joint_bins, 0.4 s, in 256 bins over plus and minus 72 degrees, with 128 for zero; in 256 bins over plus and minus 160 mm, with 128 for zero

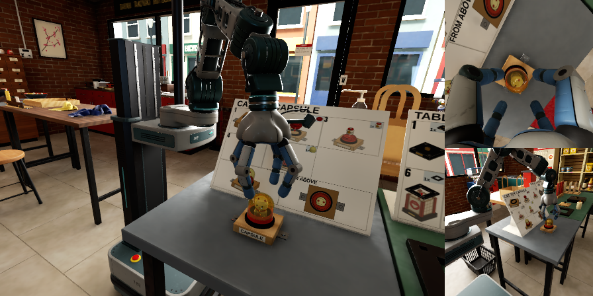R joints 11 28 26 102 -1 45 64, 558 -297 110, 11 -6 -99, -22 -98 4, 77, tips 0 -49 157, 47 0 158, 0 47 157, -48 0 157. Torso joints 563. Base. Camera 688 -718 324, -46 84 -30, 87 49 4

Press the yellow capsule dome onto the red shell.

123 144 81 168 119 108 123 135 128 128 128 127 128 128 128 128 128 128 128 128 128 128 128 128
